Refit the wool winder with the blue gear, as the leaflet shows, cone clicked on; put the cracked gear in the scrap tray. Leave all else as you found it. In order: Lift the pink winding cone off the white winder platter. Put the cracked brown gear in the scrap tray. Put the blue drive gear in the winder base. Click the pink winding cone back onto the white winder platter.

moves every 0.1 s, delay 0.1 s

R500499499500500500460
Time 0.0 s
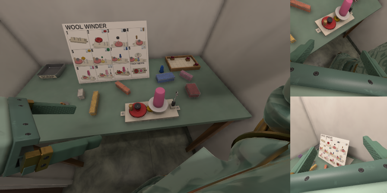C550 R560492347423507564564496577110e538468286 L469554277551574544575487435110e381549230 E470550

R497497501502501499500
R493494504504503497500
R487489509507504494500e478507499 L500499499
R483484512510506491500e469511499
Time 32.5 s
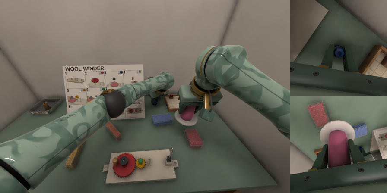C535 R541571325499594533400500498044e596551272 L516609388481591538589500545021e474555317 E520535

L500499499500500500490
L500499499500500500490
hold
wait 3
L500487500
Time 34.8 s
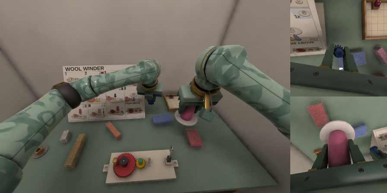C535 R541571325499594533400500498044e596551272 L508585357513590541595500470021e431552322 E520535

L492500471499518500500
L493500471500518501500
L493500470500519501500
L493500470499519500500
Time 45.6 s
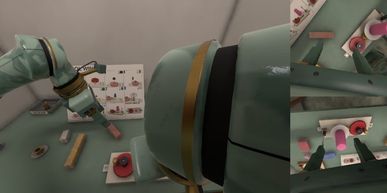C535 R509564277493596528403500475070e582526276 L467568314528594517553500415070e384542296 E520535

done
